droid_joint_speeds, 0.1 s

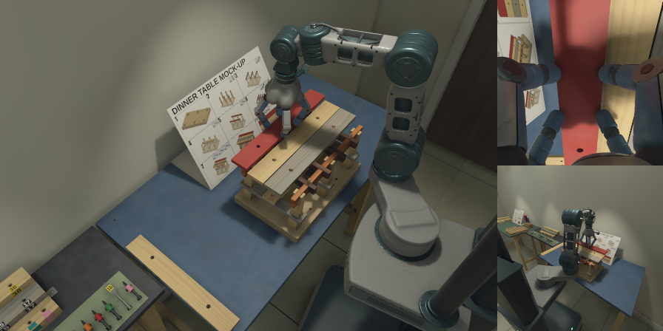R joints 56 -58 3 103 0 74 -121, 485 -126 1054, -1 0 -100, -55 84 0, 67, tips 0 -43 157, 43 0 157, 0 43 157, -43 0 157. Torso joints 588. Base. Camera 162 686 1881, 30 -57 -76, -88 -47 0

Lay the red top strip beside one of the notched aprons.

[0.04, -0.06, -0.04, 0.13, 0.05, -0.15, -0.03, 0.67, 0.000, 0.000, 0.000, 0.000, 0.000, 0.000, 0.000, 0.000, 0.000, 0.000, 0.000, 0.000, 0.000, 0.000, 0.000, 0.00]
